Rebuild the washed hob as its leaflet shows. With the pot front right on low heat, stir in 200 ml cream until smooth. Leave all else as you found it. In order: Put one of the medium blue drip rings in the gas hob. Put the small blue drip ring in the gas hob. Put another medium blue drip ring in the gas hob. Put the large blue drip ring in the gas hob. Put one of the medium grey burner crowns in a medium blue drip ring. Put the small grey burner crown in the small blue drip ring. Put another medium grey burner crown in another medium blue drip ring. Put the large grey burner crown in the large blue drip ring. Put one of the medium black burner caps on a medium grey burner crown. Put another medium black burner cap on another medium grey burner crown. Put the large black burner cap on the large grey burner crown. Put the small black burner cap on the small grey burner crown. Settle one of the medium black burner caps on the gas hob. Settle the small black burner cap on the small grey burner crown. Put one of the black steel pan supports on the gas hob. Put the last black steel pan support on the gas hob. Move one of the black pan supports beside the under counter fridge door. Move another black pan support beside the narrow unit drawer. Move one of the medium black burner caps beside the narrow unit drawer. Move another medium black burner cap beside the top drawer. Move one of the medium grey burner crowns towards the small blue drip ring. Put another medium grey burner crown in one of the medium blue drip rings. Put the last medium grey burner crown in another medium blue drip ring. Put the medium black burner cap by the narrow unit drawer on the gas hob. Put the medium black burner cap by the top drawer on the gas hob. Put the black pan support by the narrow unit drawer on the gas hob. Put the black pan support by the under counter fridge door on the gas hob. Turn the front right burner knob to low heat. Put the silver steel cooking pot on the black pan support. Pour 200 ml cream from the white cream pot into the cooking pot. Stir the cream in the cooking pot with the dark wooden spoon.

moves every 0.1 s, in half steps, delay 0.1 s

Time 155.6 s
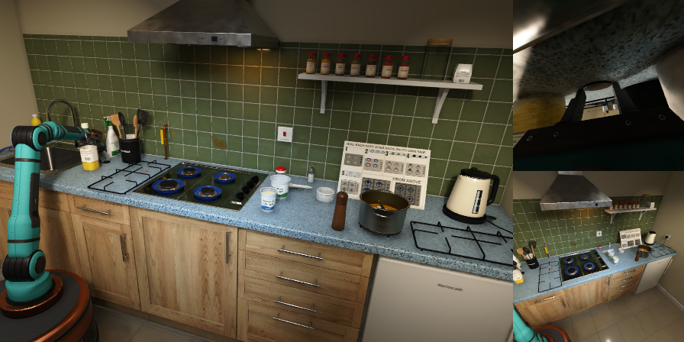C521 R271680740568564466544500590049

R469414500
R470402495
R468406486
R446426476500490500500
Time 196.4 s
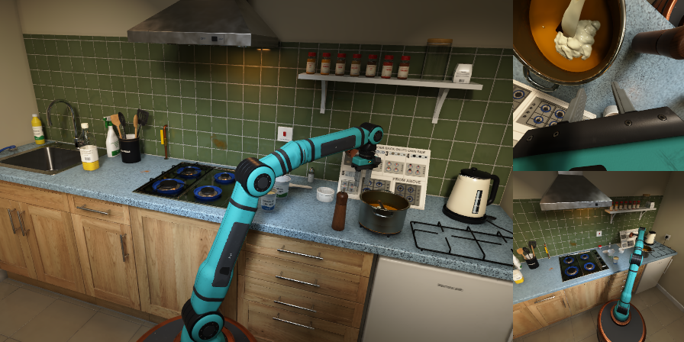C521 R627641580500600500410500457047

B522436500
B520438500
B520441499
B519443499
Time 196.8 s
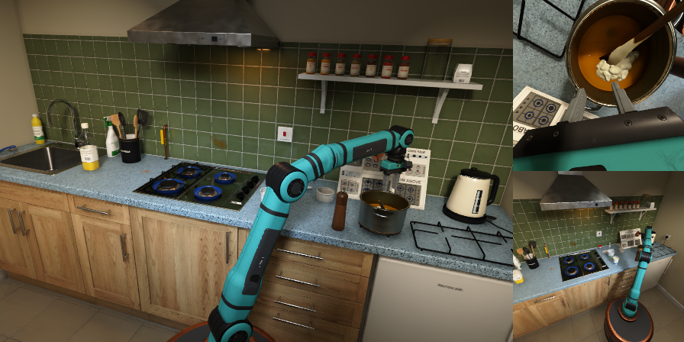C521 R654642571500600500410500457047

B518445500
R498498500 B517448500
B516451500
B515454499
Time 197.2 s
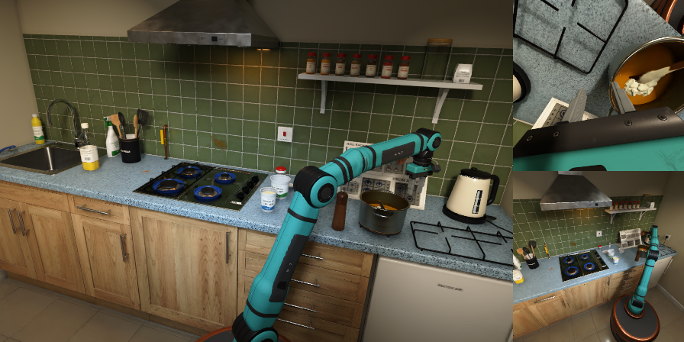C521 R677641563499600500410500457047

B514458500
B514461500
B512464500
B511467500
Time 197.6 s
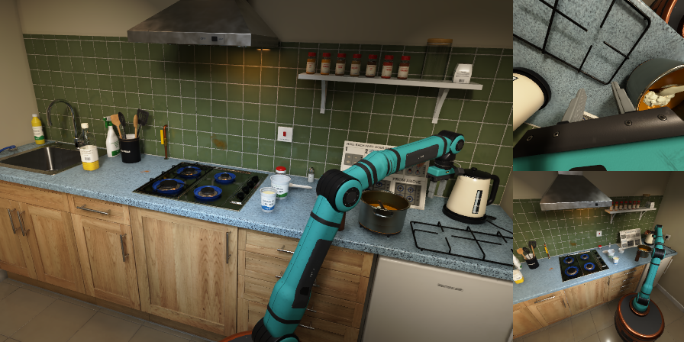C521 R695641557500600500410500457047

B510471500
B509475500
B507479500
B506482500
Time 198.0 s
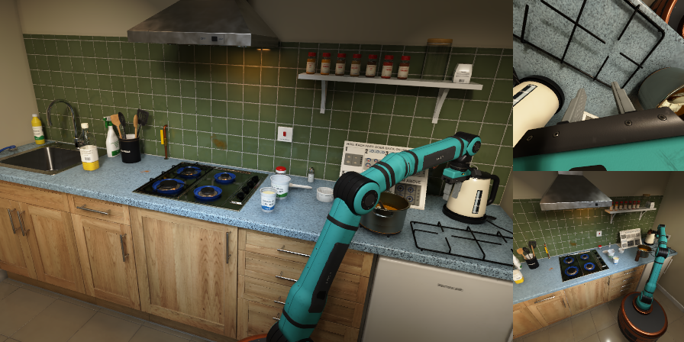C521 R708642552499600500410500457047

B505486499
B503490499
B502494500
hold
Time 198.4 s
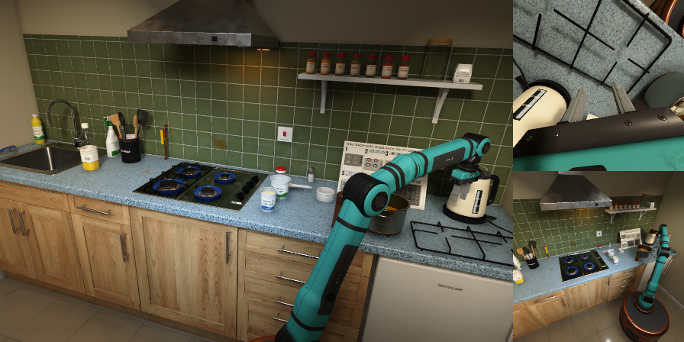C521 R714642550499600500410500457047

hold
hold
hold
hold
R501502490
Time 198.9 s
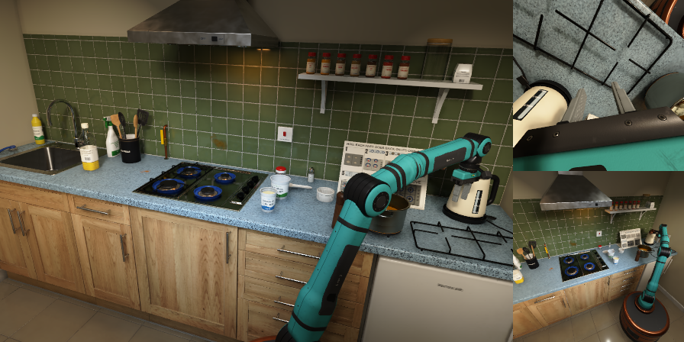C521 R714642550500600500410500457047

R505508479
R514520460
R523532442
R532544421
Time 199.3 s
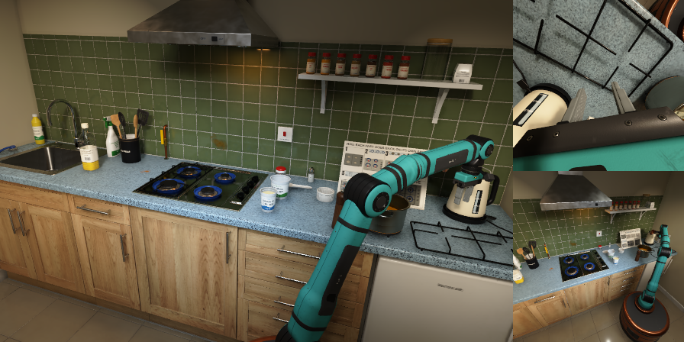C521 R716644546499600500410500457047

R538552406
R538552406
R534546416499498498500
R524536436
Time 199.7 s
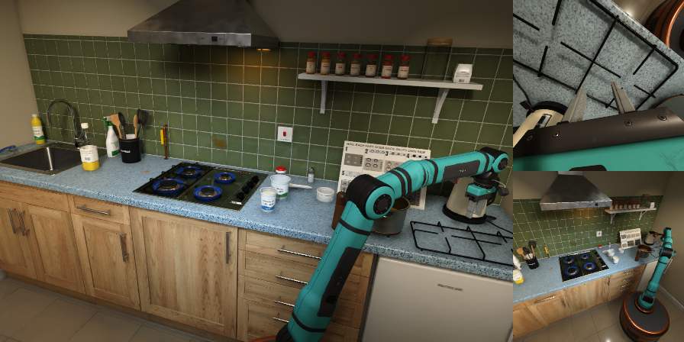C521 R722652532499600501410500457047

R516524452
R507512473
hold
hold
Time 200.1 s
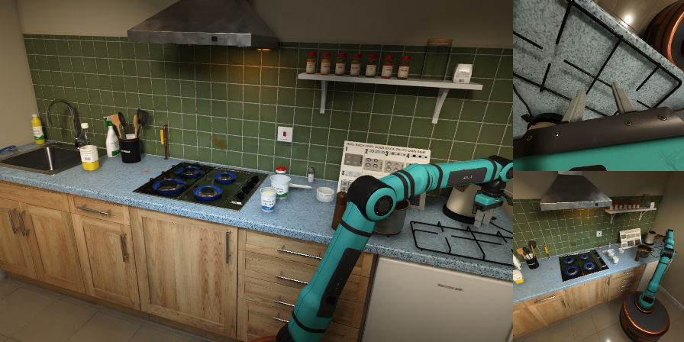C521 R725657525500600500410500456047

hold
hold
R500510502
R500524506
R503550511500498502500
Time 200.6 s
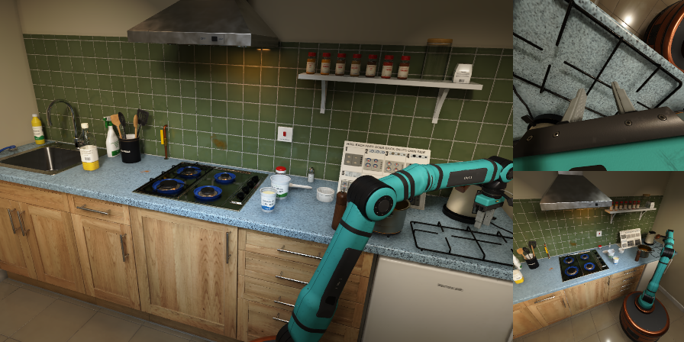C521 R725657525500600500410500456047

R505568514500496502500
R503578511
R500576506
R498562501
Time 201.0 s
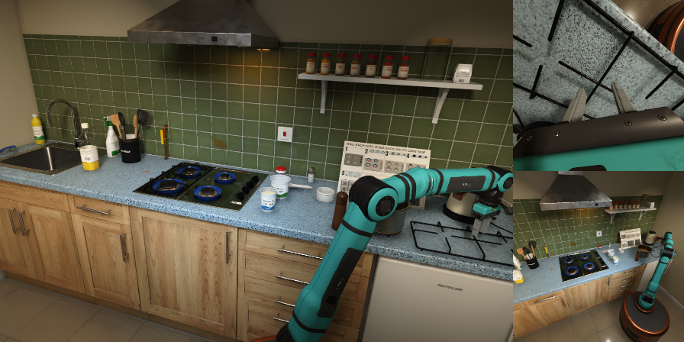C521 R726668527499600500411499455047

R496548499
R496528499
hold
hold
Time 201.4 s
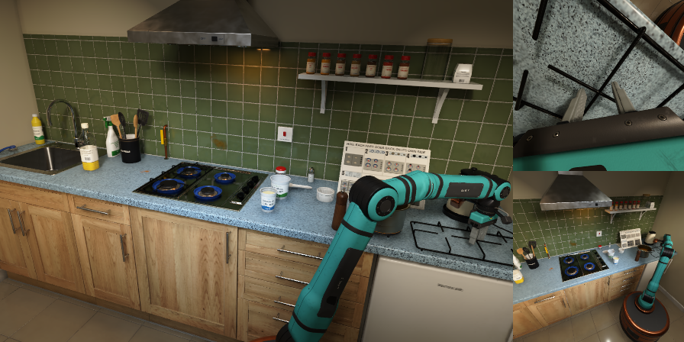C521 R726676527499600500411499455047

hold
R498496500500500500460
R498496500500500500460
R498498500500500500460
R498498500
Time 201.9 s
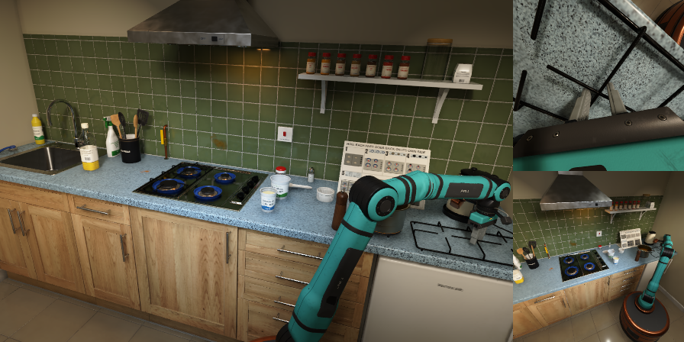C521 R726677527499600500411499455028

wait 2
R490492508
R482484514
R476464521
R476442521500500498500
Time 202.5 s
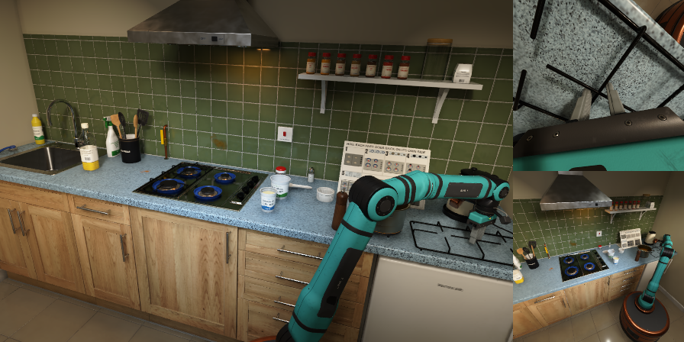C521 R725676528499600500411499455028

R483424516
R489414510
R495412505
R498410501
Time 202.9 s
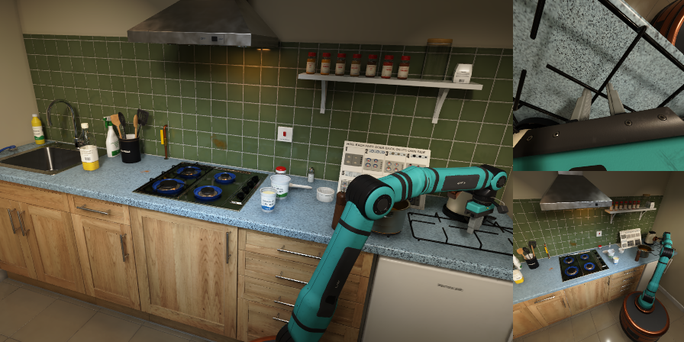C521 R723666530499600500411499455028

R498412500
R498414500
R496414501
R493414502
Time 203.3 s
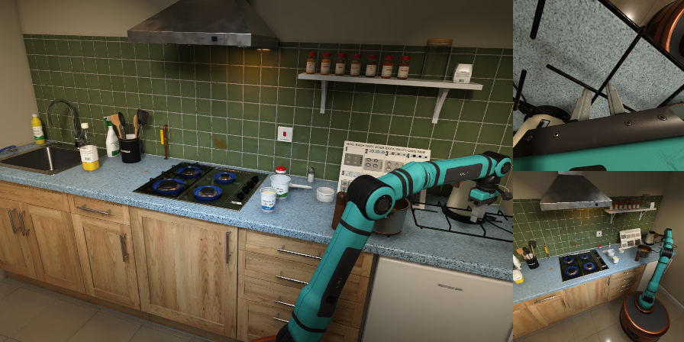C521 R723652531499600500411499455028

R486416505
R478418507
R473416510
R470412513
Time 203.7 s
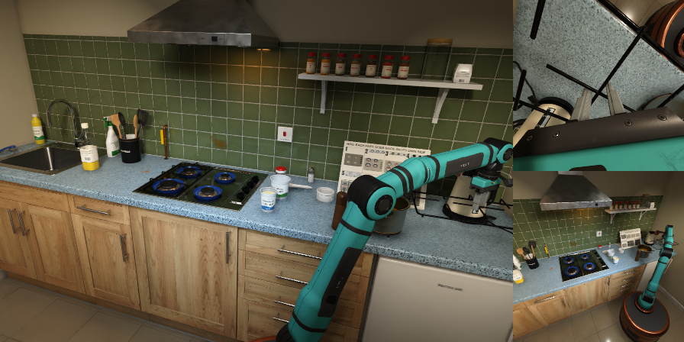C521 R721640531499600500411499455028

R469406517
R468406519
R468420519
R471440515
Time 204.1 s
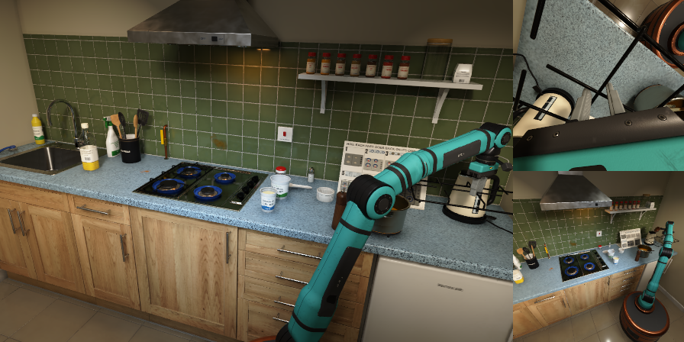C521 R716626534499600500411499455028

R479464509
hold
hold
hold
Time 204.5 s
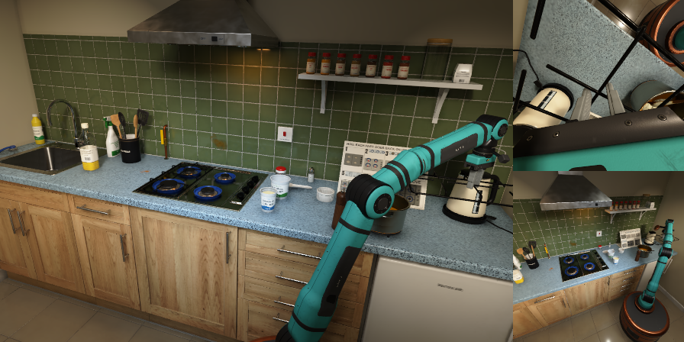C521 R714621536500600500411500455028

R491488504500502500500
R479482509500504500500
R460478519500508500500
R437478529500510500500
R409482543500514500500
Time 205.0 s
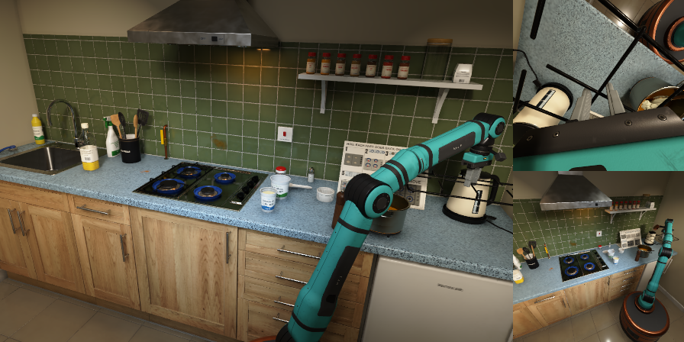C521 R710620538499600500409499458028

R385488556500516498500
R364490567500520498500
R350492571500522500500
R343492576502524500500
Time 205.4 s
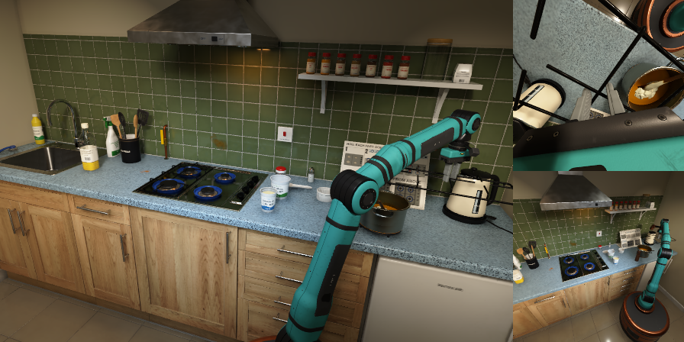C521 R693619547500600499405500468028

R340492577502524500500
R338492577502524500500
R338492577502522500500
R338492577502522500500
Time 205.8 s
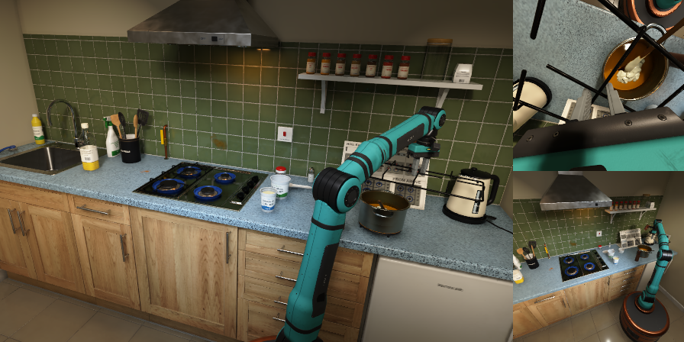C521 R667619559500600500402500483028

R338492579500522500500
R338492579500524500500
R338492579502524500500
R340492577502524500500
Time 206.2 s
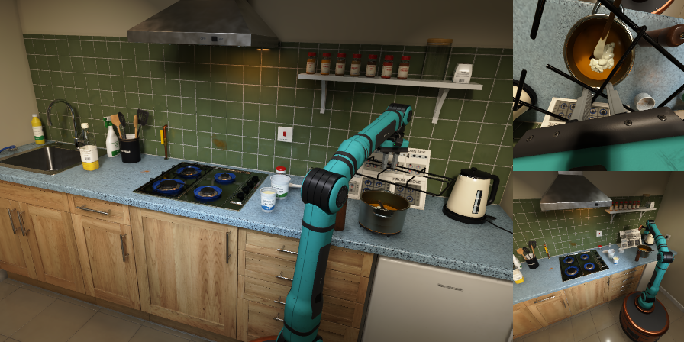C521 R642619572500600499400500497028

R340492577502522500500
R340494577502522500500
R340494579502522500500
R338492577501524502500
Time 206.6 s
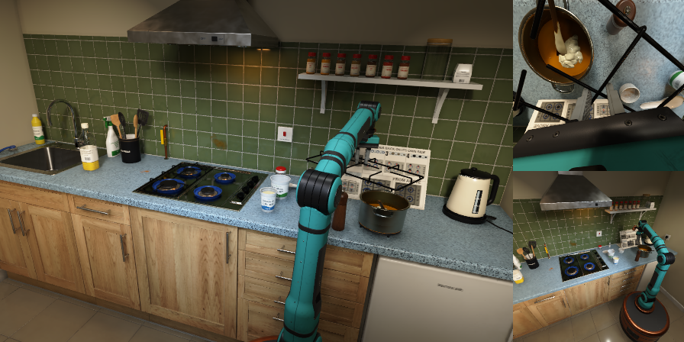C521 R616619585501600500401501512028

R338492577500524502500
R340494577500522502500
R340494577500522500500
R340494577502522500500
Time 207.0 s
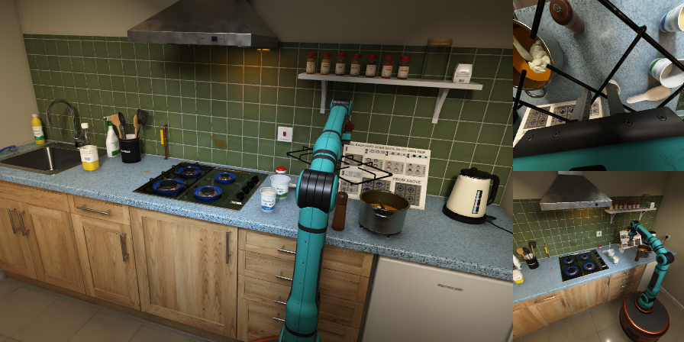C521 R591618597500600499404500527028

R340492577502524500500
R340494579501524502500
R340496579501524502500
R340502577501522502500
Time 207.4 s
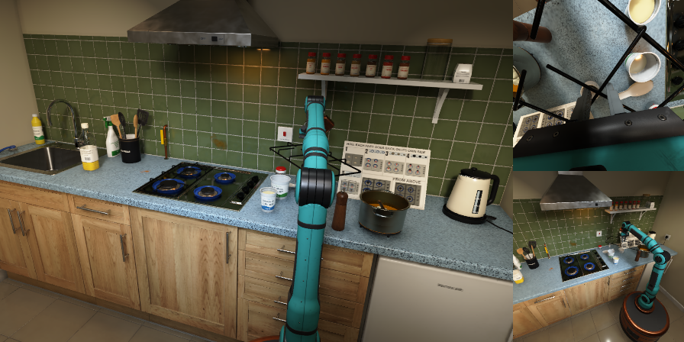C521 R565618610500600500409500541028

R340506577500522500500
R343514576500522500500
R343520576500524500500
R345530576500524502500
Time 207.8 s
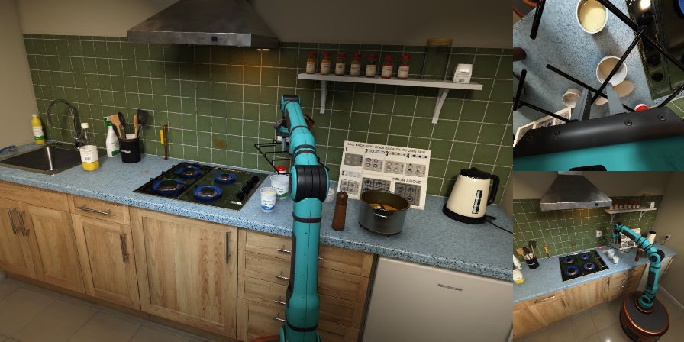C521 R540620623501600500416501554028

R345536574500524502500
R347544575500524502500
R349552573500524500500
R352558572502524500500
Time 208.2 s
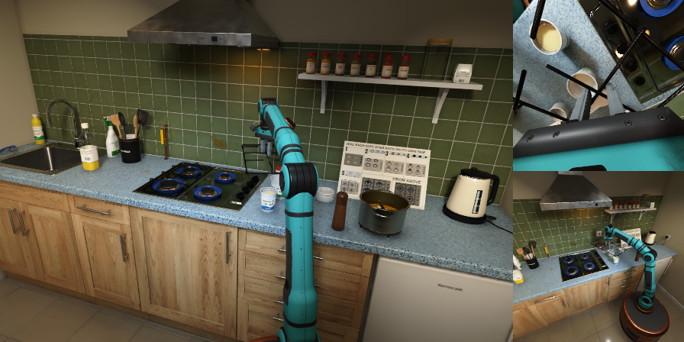C521 R515627635500600500425500566028

R352562570500524500500
R354564571500524502500
R354566571500524502500
R354568572500522502500
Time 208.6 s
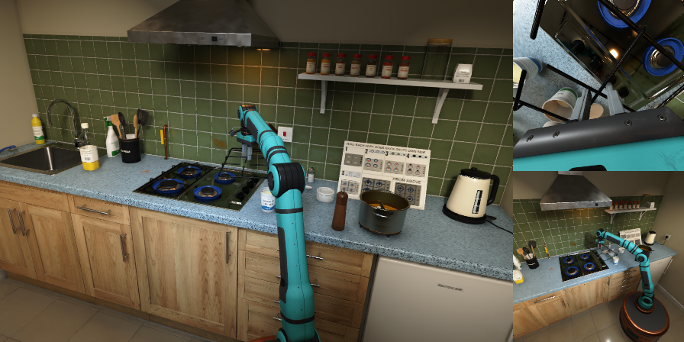C521 R492638646500600500436500577028

R354566571500522500500
R359564568500522500500
R366562563500522500500
R385556556500520500500
